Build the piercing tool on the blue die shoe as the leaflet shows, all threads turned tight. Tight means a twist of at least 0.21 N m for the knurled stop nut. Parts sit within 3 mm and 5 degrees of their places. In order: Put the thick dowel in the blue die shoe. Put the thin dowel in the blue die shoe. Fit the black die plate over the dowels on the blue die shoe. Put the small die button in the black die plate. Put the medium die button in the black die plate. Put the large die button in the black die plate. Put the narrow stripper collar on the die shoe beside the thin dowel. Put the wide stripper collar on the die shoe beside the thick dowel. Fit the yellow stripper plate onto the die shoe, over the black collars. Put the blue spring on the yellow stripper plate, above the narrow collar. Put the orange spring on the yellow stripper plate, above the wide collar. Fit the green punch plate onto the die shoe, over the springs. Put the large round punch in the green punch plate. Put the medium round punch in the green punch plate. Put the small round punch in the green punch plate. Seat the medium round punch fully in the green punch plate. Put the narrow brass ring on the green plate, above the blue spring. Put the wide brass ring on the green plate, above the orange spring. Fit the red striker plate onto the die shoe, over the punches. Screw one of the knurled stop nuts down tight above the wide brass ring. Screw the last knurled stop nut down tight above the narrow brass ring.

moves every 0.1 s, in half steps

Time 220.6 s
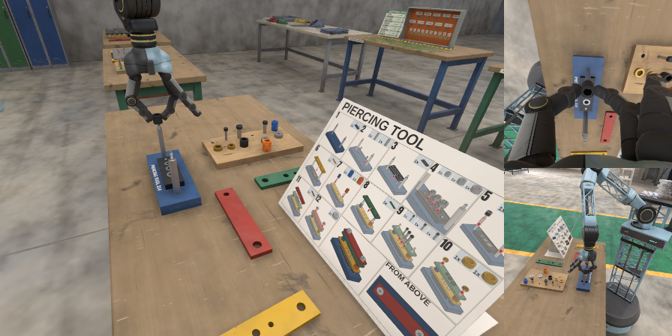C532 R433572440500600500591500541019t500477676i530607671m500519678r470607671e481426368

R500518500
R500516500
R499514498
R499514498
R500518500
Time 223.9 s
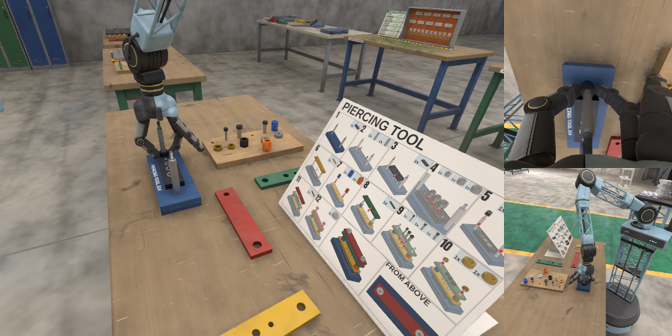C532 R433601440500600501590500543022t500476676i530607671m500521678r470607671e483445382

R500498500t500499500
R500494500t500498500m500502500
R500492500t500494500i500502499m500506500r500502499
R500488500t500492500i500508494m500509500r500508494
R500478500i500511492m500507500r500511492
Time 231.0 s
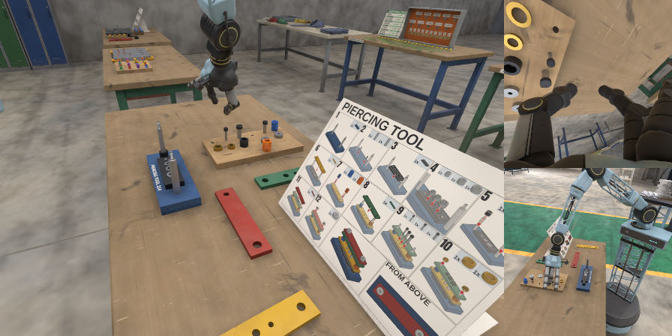C532 R474582486492590542429465561039t500468676i530625657m500530678r470622659e466426391

R529488462476492498500e466480518
R532484463475492497500e468482517
R533482462475494497500e469484516
R535480463476496496500e471484515
R533480467478498494500e473486514
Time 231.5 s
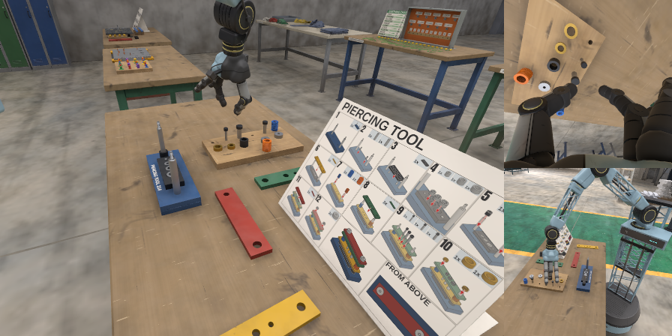C532 R483578475492597521424480561039t500468676i530625657m500530678r470622659e458421394

R533478467480498493500e475488514
R530478470481498492500e477488513
R528478474484500492500
R524480479486502495500
R519484483489500496500
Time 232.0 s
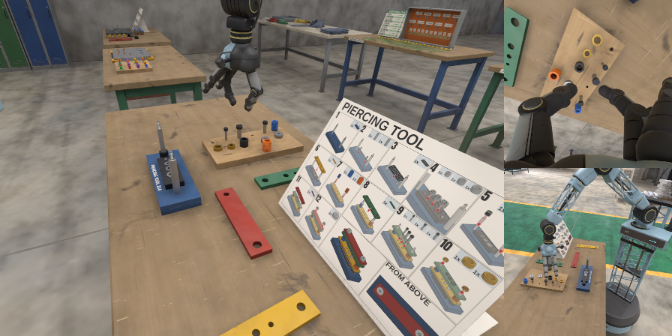C532 R491572467497600506422495563039t500468676i530625657m500530678r470622659e453417396

R516488485489500496500
R511490489492500496500
R506494495
hold
hold
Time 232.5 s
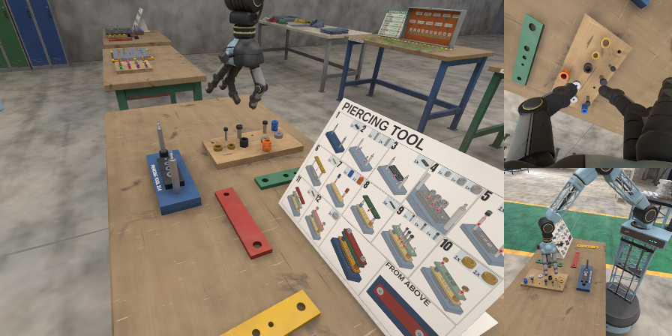C532 R494570464500600500422500563039t500468676i530625657m500530678r470622659e451417397

hold
R497488500
R499482498
R499508498
R499544498
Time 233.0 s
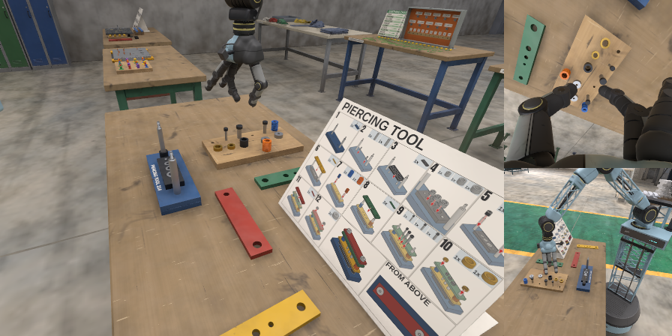C532 R493569464500600500422500563039t500468676i530625657m500530678r470622659e451416397

R499570498
R500578497499502498500
R499574496
R499566498
R499556498
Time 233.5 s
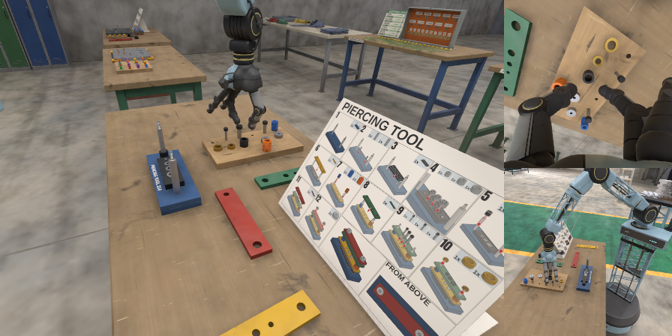C532 R493588463500600499423501564039t500468676i530625657m500530678r470622659e455428403

R499544498
R500528500
R500518500
hold
hold
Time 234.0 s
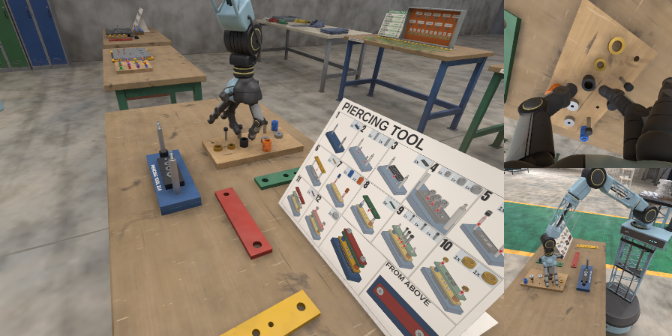C532 R493596463500600500423501564039t500468676i530625657m500530678r470622659e456434405

hold
hold
hold
R498510501
R497520502
R497526502500500503500
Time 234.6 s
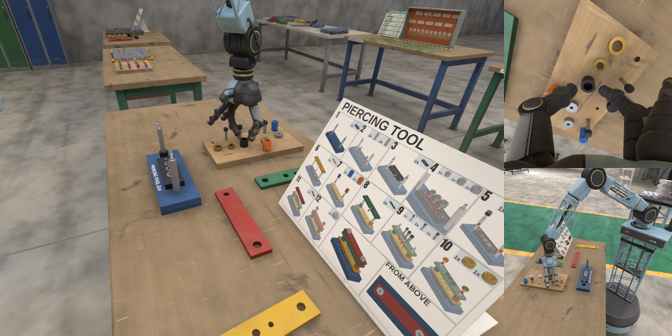C532 R493598464500600500423500564039t500468676i530625657m500530678r470622659e457435406

R498526501
R502520499
R500512500
R500506500
hold
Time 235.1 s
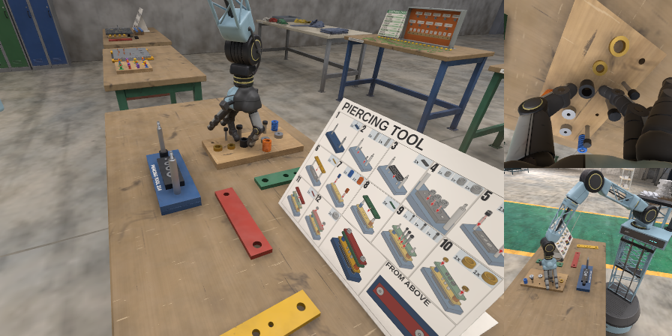C532 R493603464499600500423500564039t500468676i530625657m500530678r470622659e458439407

hold
hold
Rt500502500m500498500r500503498
Rt500505500m500494500
hold
Rt500505500m500494500
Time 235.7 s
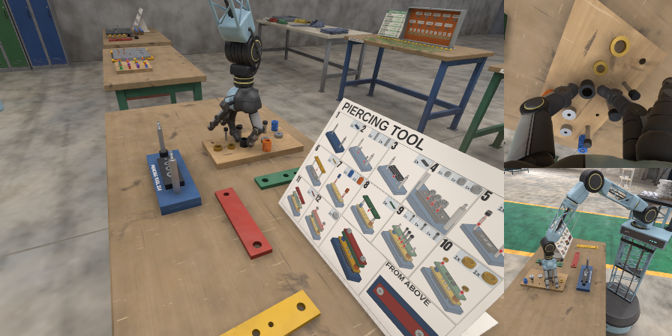C532 R493603464499600500423500564031t500471676i530625657m500526678r470624657e458439407

Rt500505500m500494500
Rt500505500m500494500
Rt500501500m500498499
Rt500503499i500498502m500494498r500498502
Rt500506498i500494505m500490496r500493506
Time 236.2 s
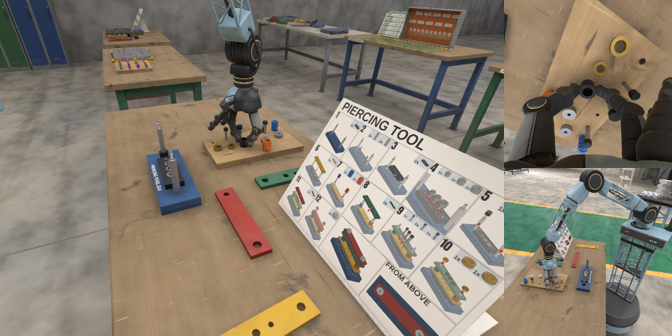C532 R493603464499600500423500564025t500474676i530625657m500522678r470624657e458439407

Rt500508497i500493506m500487495
R500496500i500492506m500488496r500492506
R500488500t500508497i500492506m500488496r500492506
R499476498t500508498i500492506r500492506
R494462489500506500500i500492505r500492505
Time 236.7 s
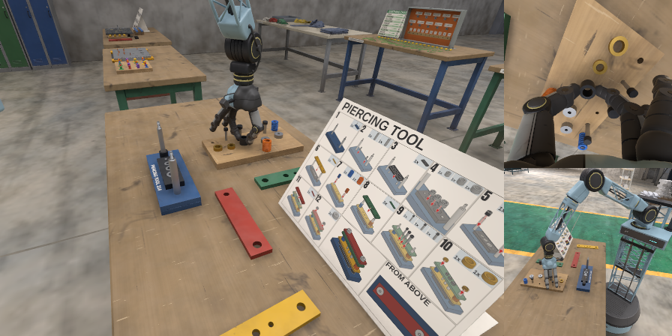C532 R493600464499600500423500564023t500475675i530613666m500521678r470613666e458437406

R488450481500514500500i500492505r500492505
R479444466500526500500i500492505r500492505
R471442452500538500500i500492505r500492505
R462442438500548500500i500492505r500492505
R456442430500556500500
